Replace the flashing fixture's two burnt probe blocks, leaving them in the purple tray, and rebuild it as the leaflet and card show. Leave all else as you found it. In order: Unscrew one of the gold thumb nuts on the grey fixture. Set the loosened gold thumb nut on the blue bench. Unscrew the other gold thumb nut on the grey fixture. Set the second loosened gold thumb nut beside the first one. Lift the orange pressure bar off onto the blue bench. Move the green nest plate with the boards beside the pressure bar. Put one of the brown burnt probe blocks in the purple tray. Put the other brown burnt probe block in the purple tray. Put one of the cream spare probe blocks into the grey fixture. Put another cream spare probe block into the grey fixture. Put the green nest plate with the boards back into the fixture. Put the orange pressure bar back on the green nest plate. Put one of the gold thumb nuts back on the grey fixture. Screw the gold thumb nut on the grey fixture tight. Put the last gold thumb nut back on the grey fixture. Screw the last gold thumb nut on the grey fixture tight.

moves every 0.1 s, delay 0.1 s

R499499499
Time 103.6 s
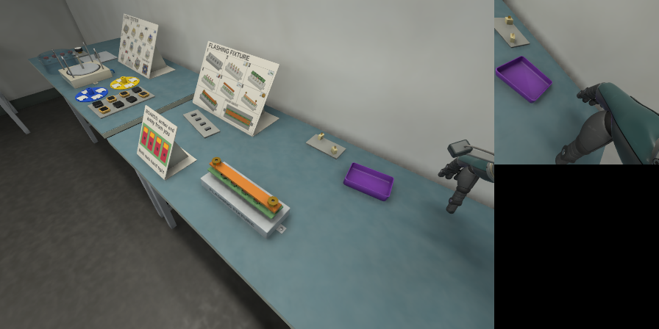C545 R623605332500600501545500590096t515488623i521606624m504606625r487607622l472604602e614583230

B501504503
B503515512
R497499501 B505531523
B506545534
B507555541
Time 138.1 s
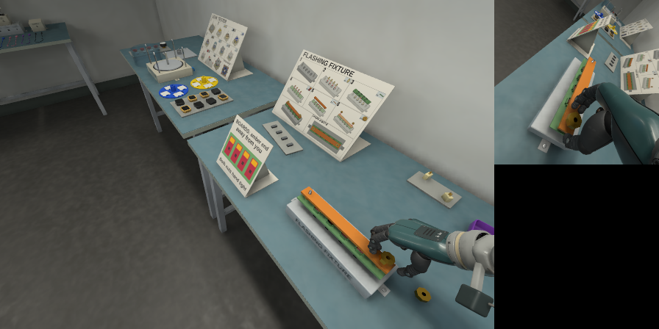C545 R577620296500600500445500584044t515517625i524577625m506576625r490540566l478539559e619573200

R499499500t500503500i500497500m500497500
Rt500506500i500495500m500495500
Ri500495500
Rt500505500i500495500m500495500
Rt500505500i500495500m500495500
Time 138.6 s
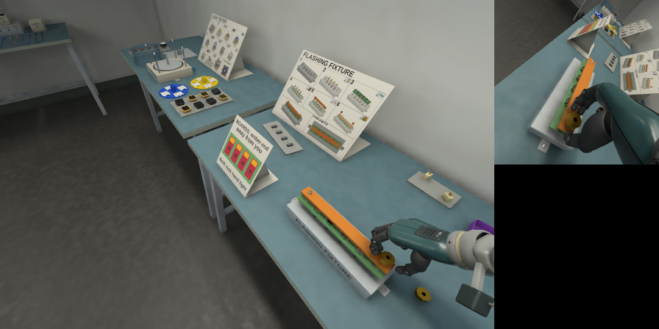C545 R577619296500600500445500584034t515522625i524572625m506571625r490540566l478539559e619573200

Rt500505500i500495500m500495500
Rt500505500i500495500m500499500
Rt500506500i500494500
Rt500506500i500499500
Rt500504499i500497499m500497499
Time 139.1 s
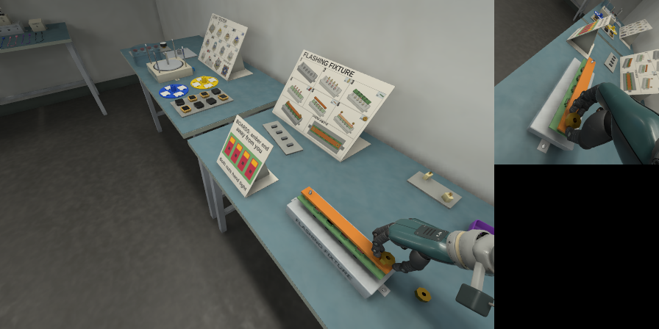C545 R577619296500600500445500584024t515528625i524566626m506568626r490540566l478539559e619573200

Rt501508497i499495498m500494498r500500498l501500499
Rt501513495i499491497m500491497r500500497l501500497
R498498500t501511497i499493498m500493498
R499493499t501509498i499494499r500500497l501500497
R499488499i499495499r500500497
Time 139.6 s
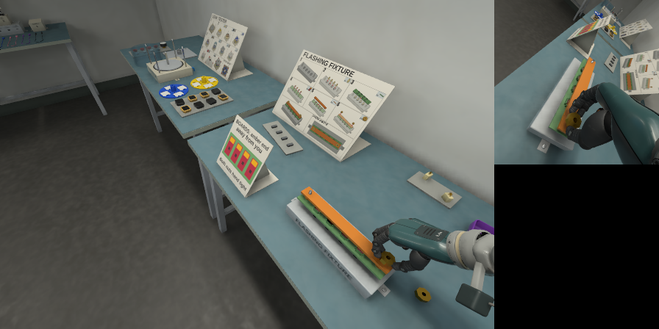C545 R577618296500600500445500584022t515529624i524565625m506567625r490540562l479539556e619573200

R502487500500502500500m500495499l500500498
R507490500500504500500t501510497r500500497l500500498
R515495501500508500500
R521501502500512500500m500495498r500501497l500501498
R528508502500517500500
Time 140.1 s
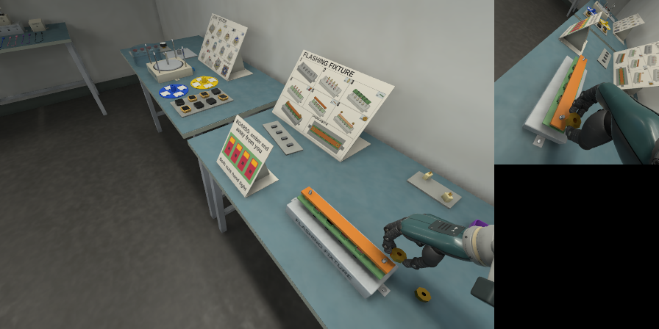C545 R583615297500600500455500589022t515529624i524565625m506567626r490540558l479540553e619571198

R533513502500519499500
R535517502500520499500r499501499l500501499
R535519503500520499500t501511497i499494498
R534522503500520500500t501513497m499494498r500501499l500501499
R533524503501519499500t501514496i499493498r500502499
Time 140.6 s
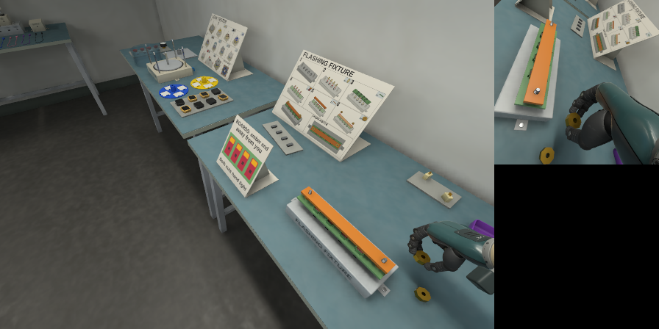C545 R602624298500600500489500599022t516529624i524565625m506566625r490542557l478542551e618570193

R530526502501517499500e499503499
R525528501500515499500m500493497e500503501
R517528501500510499500
R510527501500506500500
R504521500500503500500
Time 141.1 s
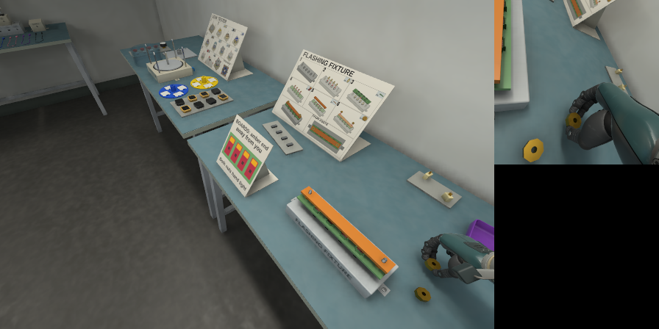C545 R613638299500600500511500599021t516529624i524565625m506566625r490543556l478542551e618572194

R500514499t500509498i499495499m500496499
hold
R498501500
hold
hold
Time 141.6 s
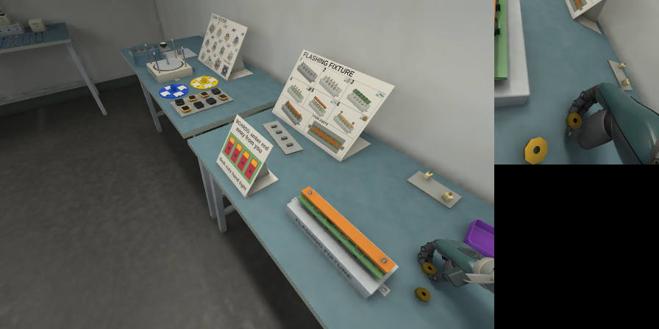C545 R614643299500600500513500599022t515529624i524565625m506566625r490543556l478542551e618574195

Rt500508498i499496499m500496499
Rt500503500i500499500m500499500
Rt500499500i500501500m500501500
Rt500499500i500501500m500502500
Rt500498500i500502500m500502500
R499500499t500498500i500503500m500503500
Rt500494500i500506500m500505500r500499501l500499501
Rt500490500i500510500m500509500r500500503
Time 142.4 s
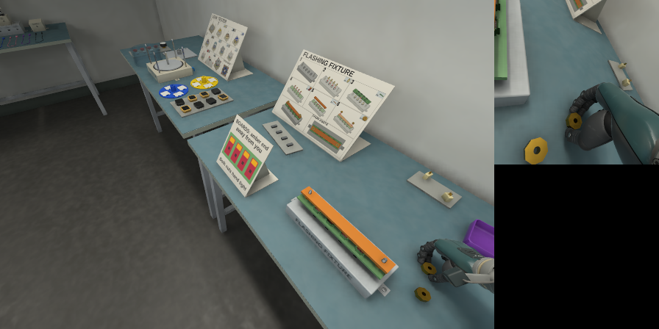C545 R614643299500600500513500599027t515526625i524567626m506569625r490543556l478542551e617574195

Rm500507500r500499504l501498505
Rr500497504l501499503
Rr500498506l501498504
Rr500500504l501498503
R499498500r500501503
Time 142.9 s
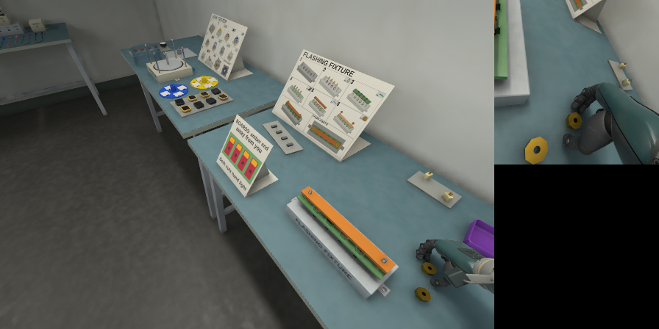C545 R614643299500600500513500599046t515516625i524577626m506578625r490540563l479539556e617574195

R498488500500501500500r500500502l500500502
R495477501500502500500
R488472504500505499500
R480473507500508499500r500500501l500501501
R470474512501513500500
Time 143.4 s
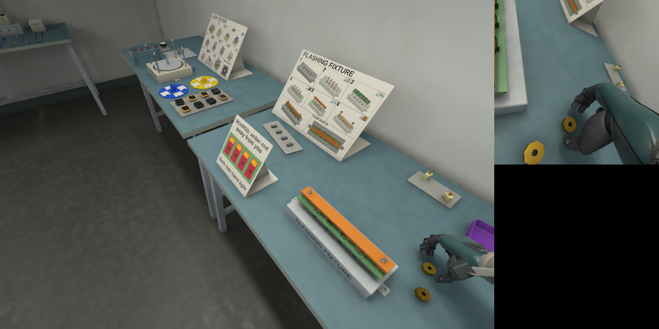C545 R612635300500600500517500599046t515516625i524577626m506578625r490540565l479538559e618572195

R462475514501517500500
R458476516501519500500
R457477516501519499500
R457480516500519499500
R457482516500519500500e490521555
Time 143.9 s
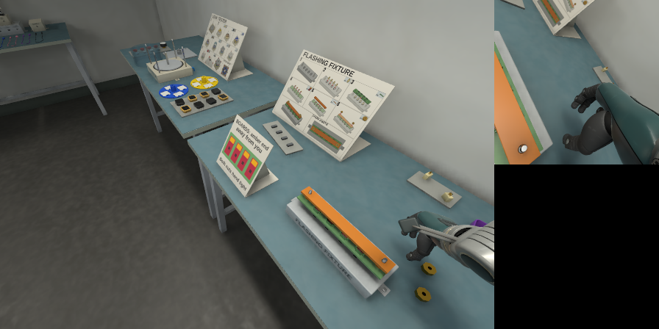C545 R592622308501600502548498588046t515516625i524577626m506578625r490540566l479539559e617583214

R456486516500519500500e485519560
R456489516500519499500e479518562
R457493516500519499500e473517561
R459497515499518499500e472509557
R465500512499515499500e481496546
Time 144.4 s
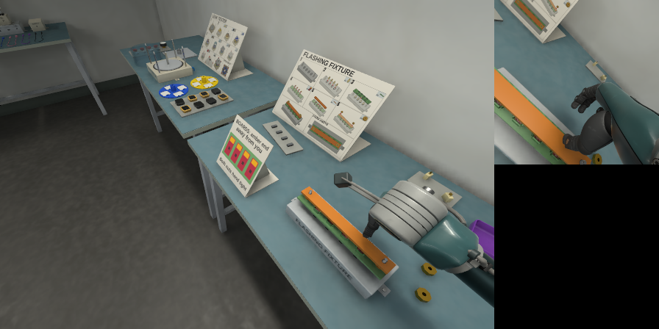C545 R570616316502600502575497566046t515516625i524577626m506578625r490540566l479539559e606592245

R473503509500511500500e490481535
R485508504500506500500e497482519
R493513501500503500500e500490507
R497517500e502494501
R498517500e503494499
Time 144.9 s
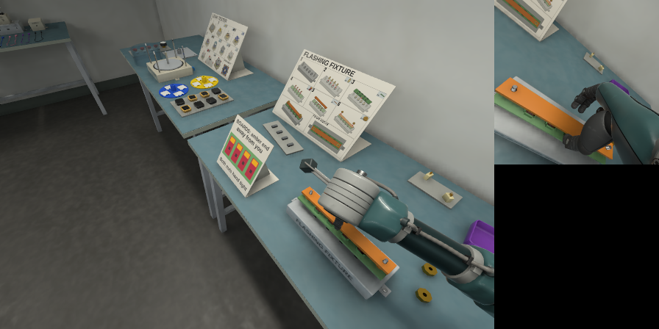C545 R561619320503600502584496555046t515516625i524577626m506578625r490540566l479539559e603586255

R499512500e503496498
hold
hold
hold
hold
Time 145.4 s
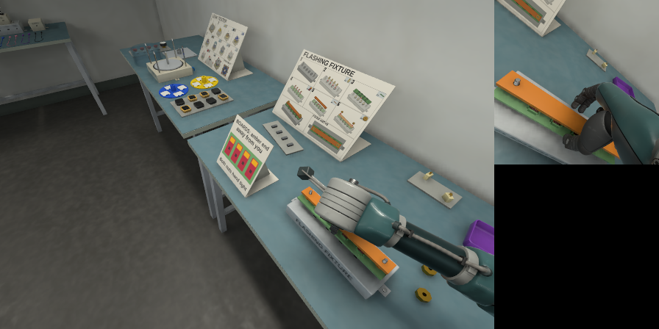C545 R561624320503600502584497555046t515516625i524577626m506578625r490540566l479539559e604584255

Rt500503500i500497500m500497500
Rt500506500i500494500m500495500
Rm500495500
Rt500505500i500494500m500495500
Rt500505500i500494500m500495500
Rt500505500i500494500m500495500
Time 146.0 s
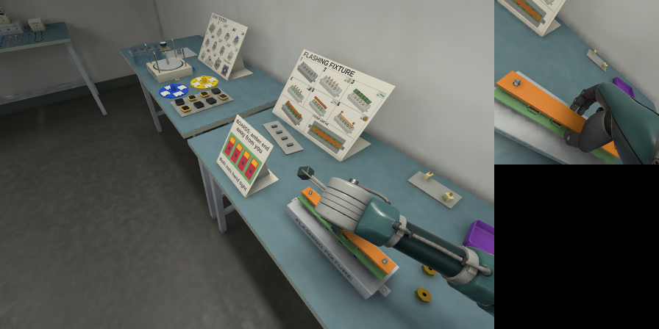C545 R561624320503600502584497555034t515522625i524570626m506571625r490540566l479539559e604584255

Rt500505500i499499500m500499500
Rt500501499i499497499m500499499
Rt501509497i499493498m500495498r500500499l500500499
Rt501517495i499488497m500490497r500500497l501500497
Rt502523493i498485496m500488496
Rr500500497l501501497
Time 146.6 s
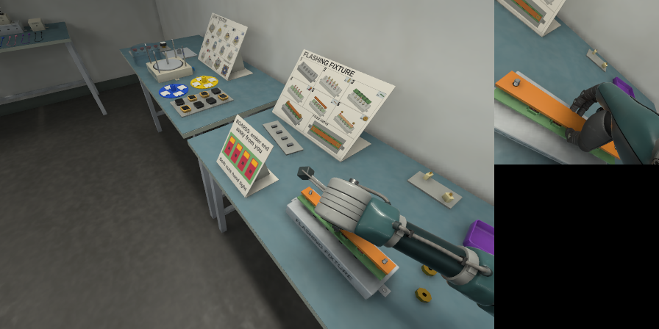C545 R561624320503600502584497555027t515527624i524568626m506569625r490540564l479539557e604584255

Rr500500497l501500498
Rr500500497l500500498
Rr500500497l500500498
R498498499
R499493500r500501497l500501498e503490502
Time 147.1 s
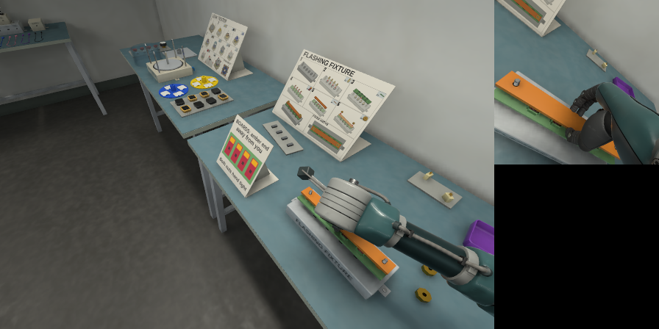C545 R561624320503600502584497555027t515527624i524568626m506569625r490540560l479540554e604584255

R499488500e505482504
R499490500e504486503
Ri499487496r499501498l500501499
R499499500
hold
R499498499
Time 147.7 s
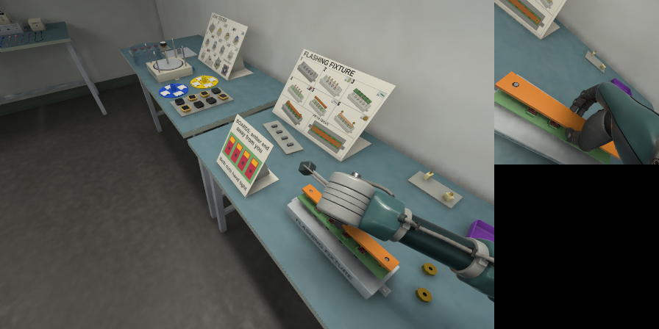C545 R562621320503600502584497555026t515526624i524568625m507568625r490542556l478541552e605579256

R499493500e503489501
R500488500e506481501
R499490500500500501500
hold
hold
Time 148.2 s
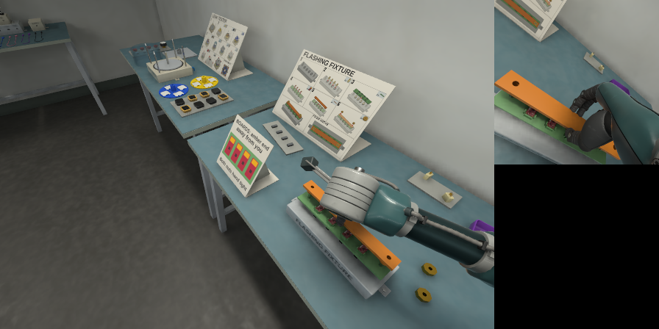C545 R562617320502600502584498554026t515526624i524568625m507568625r490542556l478541552e606574257

hold
R499494500e501493501
R499489500499500499500e502486503
R499490499
hold
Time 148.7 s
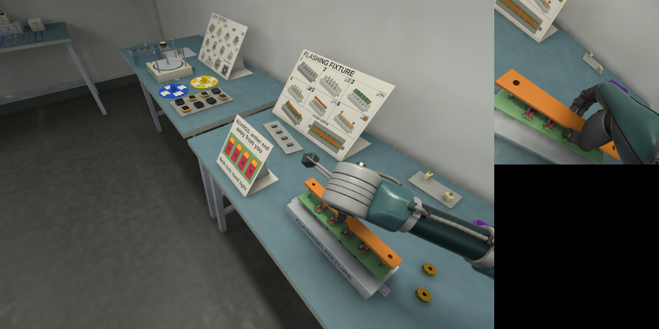C545 R562615320502600501584498554026t515526624i524568625m507568625r490542556l478541552e607572257

hold
hold
R500493501e502491500
R502489503e502480502
R510496507e505476498
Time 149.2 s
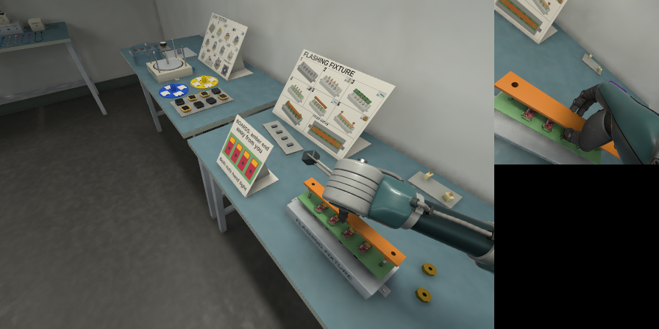C545 R562612321503600501584497554026t515526624i524567625m507568625r490542556l478541552e607567258

R519509512e507484493
R530518519
R538523525
R542525528501501500500
R541526527
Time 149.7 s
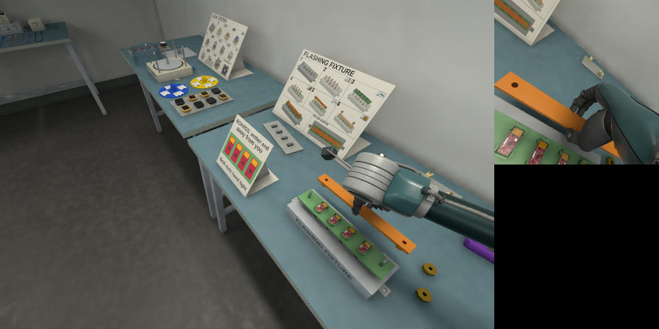C545 R579622331502600500584498554026t515526624i524567625m507568625r490542556l478541552e610565254

R534529522501500499500
R524532516
R513531509501500499500
R505529503
R500522500
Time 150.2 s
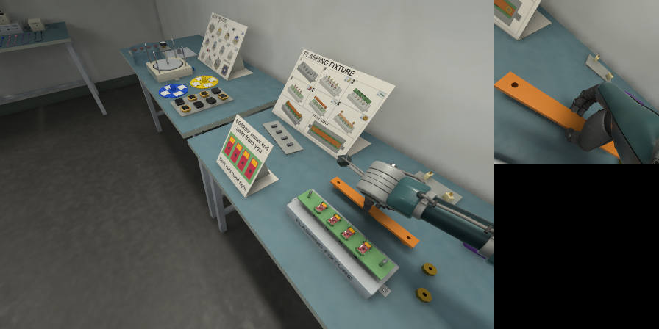C545 R591636339503600501584497554026t515526624i524567625m507568625r490542556l478541552e609571253

R498514500
R498506500
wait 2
R499502499t501511497i499494498m499495498
Rt500501500i500500501m500499500
Rt500499500i500501500m500501500
Rt500499500i500502500m500502500
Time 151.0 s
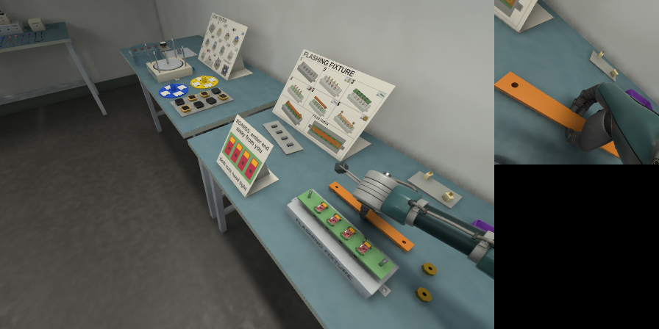C545 R591641339503600502584496553029t515525624i524568626m506569625r490542556l478541552e608575254

Rt500499500i500502500m500502500
Rt500498500i500503500m500503500
Rt500491500i500508500m500508500r500499503l500499502
Rt500487500i500513500m500513500l501497503
Rt500485500i499514500m500514500r501498504l501498505
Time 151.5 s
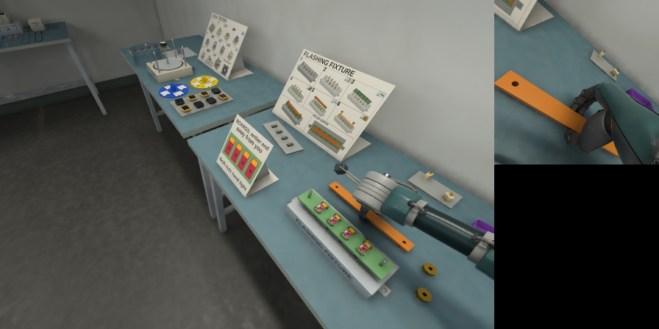C545 R591642339503600501584497554041t515519624i524575626m506575625r490541558l478541553e608575253

Rr500499506
Rl500500503
hold
Ri500501500r500500502l500500502
hold
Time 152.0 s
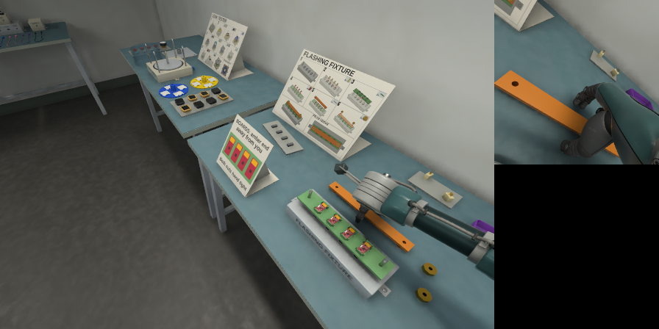C545 R591642339503600501584497554066t514506624i523587626m506587625r490540565l478539558e608575253

R498493499
R497482499
R492470496
R484461490l500500501e505481499
R472460483
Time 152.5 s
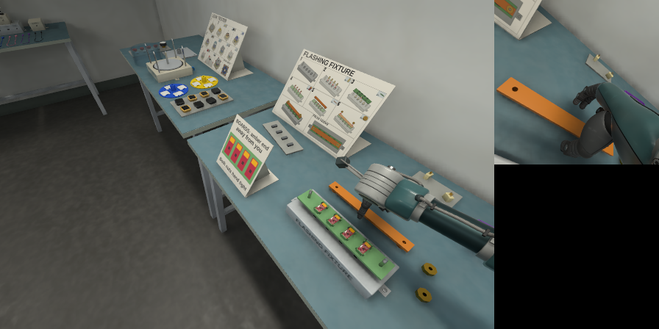C545 R588631337503600502584497554066t514506624i523587626m506587625r490540566l478539559e609570253

R462466477500499500500
R456476474
R455484472l501500500e495498509
R459492475e493501511
R467500480e493504510
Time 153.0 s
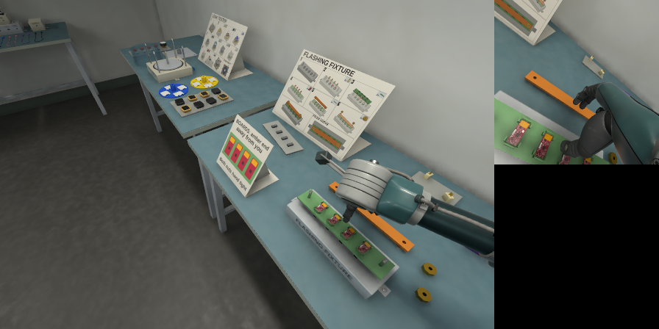C545 R567619324503600502584496554066t514506624i523587626m506587625r490540566l479539560e608567256

R477509486499499500500e494507507
R487516492e496510503
R494520497e498511500
R497521499e498509500
R498516499e499507499
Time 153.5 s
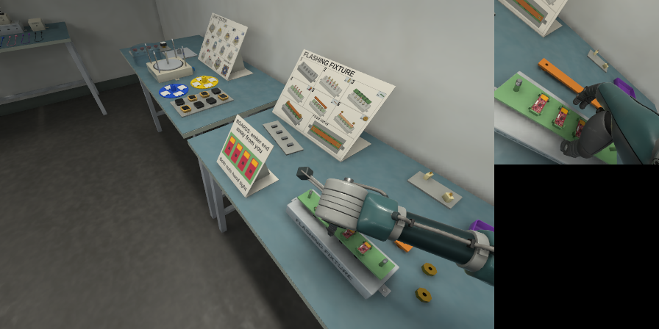C545 R561627321503600501583497555066t514506624i523587626m506587625r490540566l479539560e606572258

R499508499
R499501500
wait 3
Rt501503500i500498500m500497500
Rt501505500i500496500m500495500
Rt500505500i500496500m500495500
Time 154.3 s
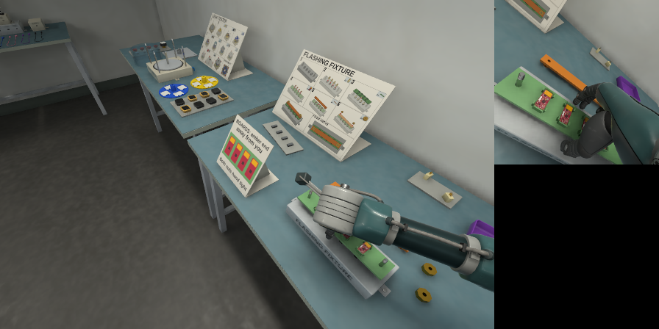C545 R561629321503600501583497555064t515507624i523586626m506586625r490540566l479539560e606573258

Rt500505500i500496500m500495500
Rt500504500i500496500m500495500
Rt500504500i500495500m500495500
Rt500504500i500495500m500501500
Rt500499500i500495500m500501500
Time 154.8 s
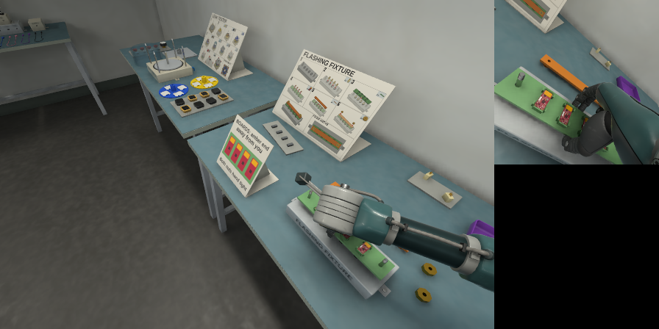C545 R561629321503600501583497555052t515513624i523580626m506580625r490540566l479539560e606573258

Rt501513498i500494499m500493498r500501499l500500499
Rt502529494i499486497m499485496r500500497l500500497
Rt503540488i498480496m499480494l501500497
Rr500500497
Rt504540488i498479496m500480495r500500497l501501497
hold
Rr500500497l500500498
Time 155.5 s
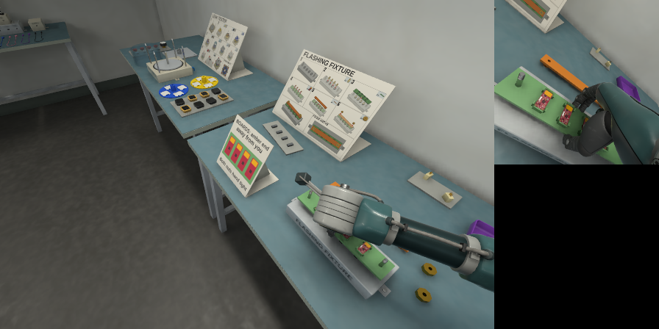C545 R561629321503600501583497555048t515515624i523578625m506578625r490540561l479540555e606573258

R499499499m499480494r500501497l500500498
R499494500
R499490500
R499491500r500501498l500501498
hold
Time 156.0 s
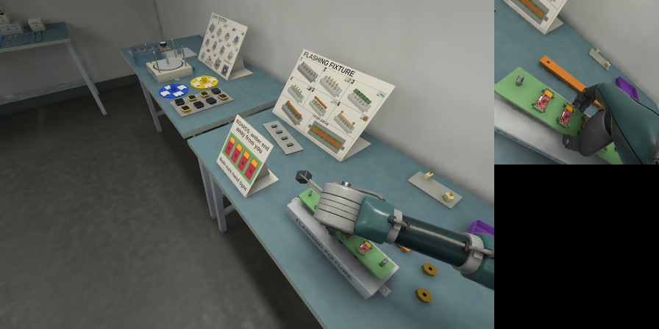C545 R561627321503600501583497555048t515515624i523578625m506578625r490541558l479540553e606572258

hold
Rt503540487r499501499l500501499
R498498500
R498494500499500500500
R499490500
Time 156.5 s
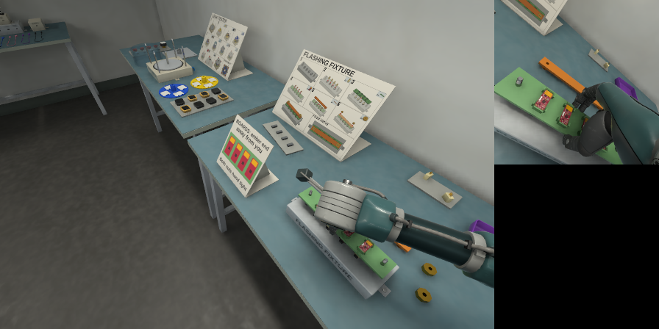C545 R561626321503600501583497555048t515515624i523578625m506578625r490542556l478542551e606571258

R499492500
hold
hold
R499499500
R499498500
R499493499
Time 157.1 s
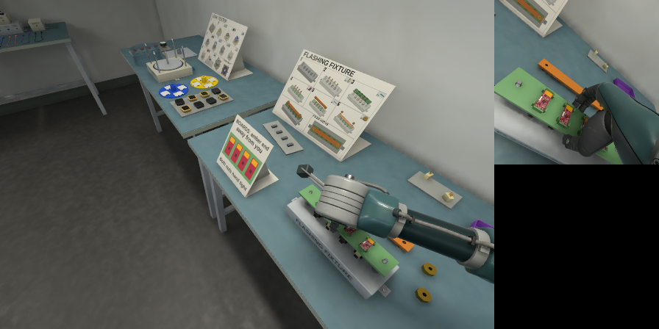C545 R561624321503600500583497555048t515515624i523578625m506578625r490542556l478542551e606570259

R499490499
R498492499
hold
hold
R499499500
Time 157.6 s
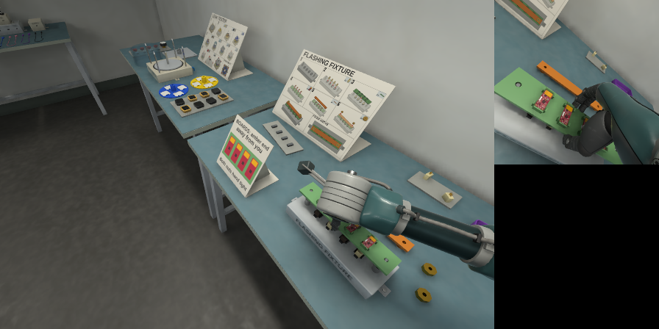C545 R561621321503600500583497555048t515515624i523578625m506578625r490542556l478542551e606569259

R499498500
R499493500
R499489499
R499492499
hold
R499499500
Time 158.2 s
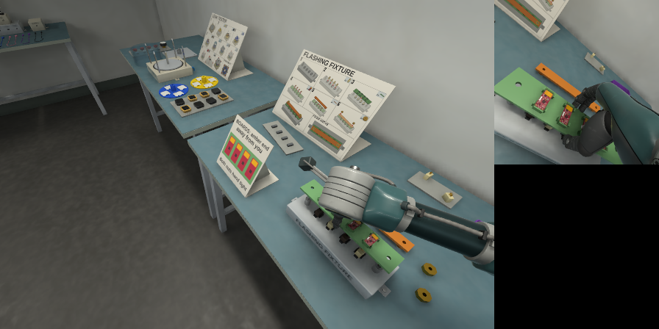C545 R561618321503600501583497555048t515515624i523578625m506578625r490542556l478542551e607568259

hold
hold
R499496500
R502492502
R510494507
R519499513e506493493
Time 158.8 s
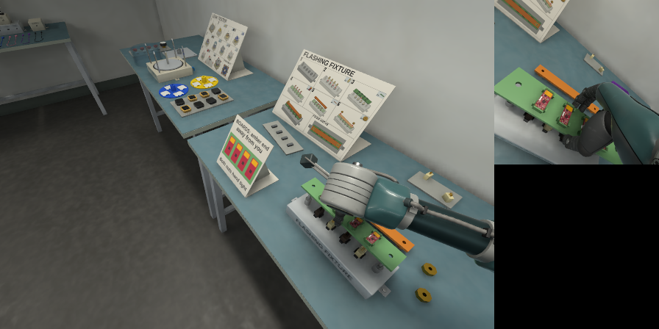C545 R563616321503600500583497555048t515515624i523578625m506578625r490542556l478542551e607567259

R530505520e507496490
R538508525e507498489
R544510528e506500490
R546510530501499499500e505500492
R541514527e502503496
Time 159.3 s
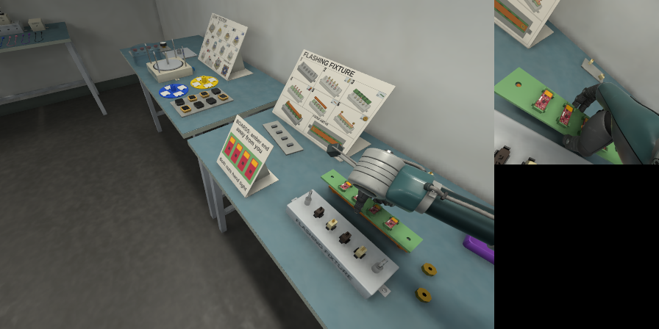C545 R581620334503600500583498555048t515515624i523578625m506578625r490542556l478542551e610566254

R534518523
R523520516501500500500
R514518509
R506510503
R501503501
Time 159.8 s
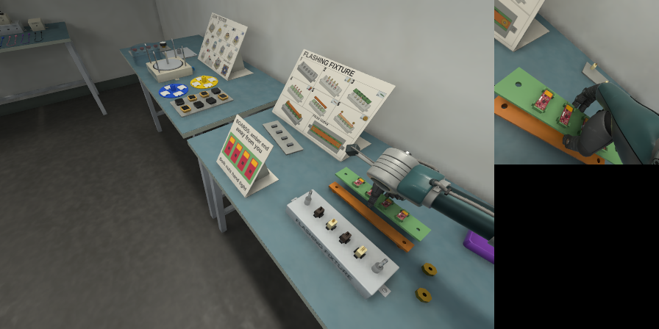C545 R596629343503600501583497556048t515515624i523578625m506578625r490542556l478542551e609569253

R498499500
hold
hold
hold
R491502495
R485507490
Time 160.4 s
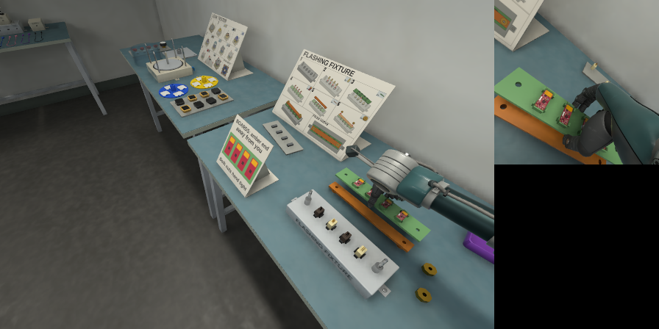C545 R596630343503600501583497556048t515515624i523578625m506578625r490542556l478542551e609569254

R486516491
R491523494
R495521497e497508502
R498514499
R499505500
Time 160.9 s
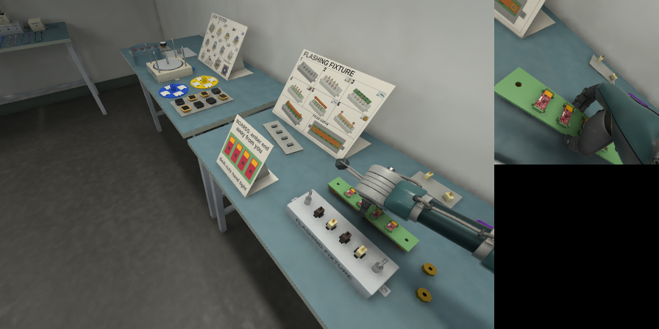C545 R591638340503600501583497556048t515515624i523578625m506578625r490542556l478542551e608574253

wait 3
R499501499t501521496i499489498m500489497
Rt500501500i500500501m500499500
Rt500499500i500501500m500501500
Rt500499500i500502500m500501500
Rt500499500m500502500
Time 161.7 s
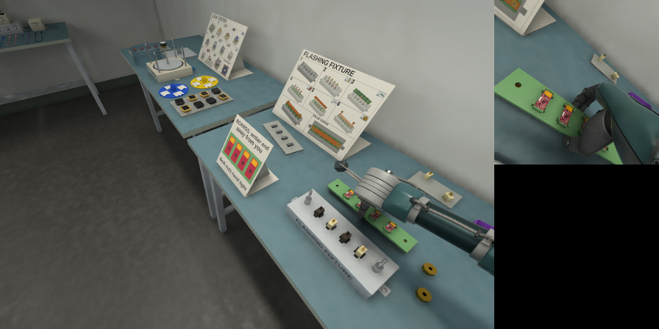C545 R591640340503600501583497556052t515513624i523580626m506580625r490542556l478542551e608574254

Rt500498500i500502500m500502500
Rt500491500i500507500m500508500r500500503l500499503
Rt500494500m500507500r500499504
Rt500497500i500503500m500503500r500498507l501498506
Rt500501500i500499500m500499500r500499505l500500503
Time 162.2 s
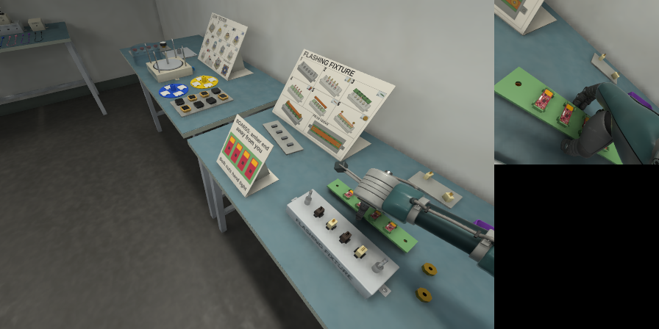C545 R591640340503600501583497556065t515507624i523586626m506587625r490541558l478541553e608574254

R499495500r500500504l500500503
R499488500t500501500r500500502l500500502
R499483500r500500502
R498483499t500501500r500500502
R498488499l501500501
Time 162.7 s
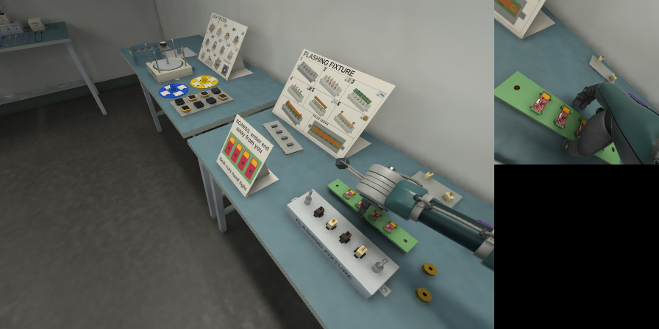C545 R591635340503600501583497556063t515508624i523585626m506586625r490540565l478540558e609572253

R499493500
hold
Rl500499501
hold
Rt500499500i500501500m500499500
Rt500495501i498506501m499487496
